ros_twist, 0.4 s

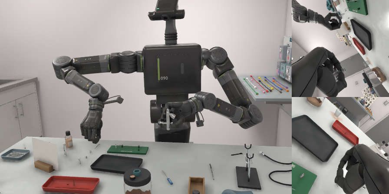R 357 -339 55, 6 -1 -100, 99 -14 6, 0, tips 18 38 106, 19 51 107, 6 44 69, -10 41 61, -21 40 55. L 445 -46 152, 91 -33 -24, 34 94 0, 0, tips 18 -35 106, 19 -54 108, 7 -45 63, -10 -43 56, -22 -42 51. Base. Camera 1378 -68 502, -97 -5 -24, -4 100 -4

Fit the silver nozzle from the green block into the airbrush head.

right_twist: {linear: {x: 0.044, y: 0.151, z: 0.192}, angular: {x: 0.01, y: 0.01, z: 0.50}}
right_gripper: {position: 0.000}
right_thumb: {thumb_x: 0.000, thumb_y: 0.000, thumb_z: 0.000}
right_index: {index_x: 0.000, index_y: 0.000, index_z: 0.000}
right_middle: {middle_x: 0.000, middle_y: 0.000, middle_z: 0.000}
right_ring: {ring_x: 0.000, ring_y: 0.000, ring_z: 0.000}
right_little: {little_x: 0.000, little_y: 0.000, little_z: 0.000}
left_twist: {linear: {x: 0.000, y: 0.000, z: 0.000}, angular: {x: 0.00, y: 0.00, z: 0.00}}
left_gripper: {position: 0.000}
left_thumb: {thumb_x: 0.000, thumb_y: 0.000, thumb_z: 0.000}
left_index: {index_x: 0.000, index_y: 0.000, index_z: 0.000}
left_middle: {middle_x: 0.000, middle_y: 0.000, middle_z: 0.000}
left_ring: {ring_x: 0.000, ring_y: 0.000, ring_z: 0.000}
left_little: {little_x: 0.000, little_y: 0.000, little_z: 0.000}
cmd_vel: {linear: {x: 0.000, y: 0.000}, angular: {z: 0.000}}
